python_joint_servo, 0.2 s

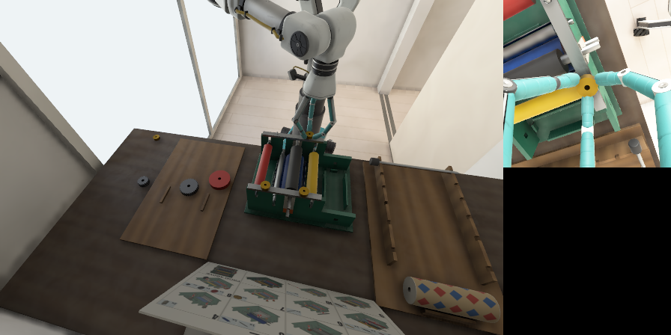R joints 104 5 -101 74 -79 83 105, 540 133 151, 2 0 -100, -78 62 -1, 20, tips 0 -16 199, 14 8 199, -14 9 198. Torso joints 312. Base. Camera 1083 241 644, -54 -32 -77, -47 88 -4
arm.servo_j([1.807, 0.090, -1.760, 1.283, -1.380, 1.444, 1.837])
arm.gripper.move(0.020)
arm.move_thumb(0.000, -0.016, 0.199)
arm.move_index(0.014, 0.008, 0.199)
arm.move_middle(-0.014, 0.009, 0.198)
torso.move(0.312)
base.move(0.000, 0.000, 0.000)

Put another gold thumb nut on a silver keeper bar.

arm.servo_j([1.832, 0.088, -1.806, 1.286, -1.340, 1.404, 2.475])
arm.gripper.move(0.005)
arm.move_thumb(0.000, -0.004, 0.195)
arm.move_index(-0.005, -0.002, 0.191)
arm.move_middle(0.005, -0.004, 0.190)
torso.move(0.313)
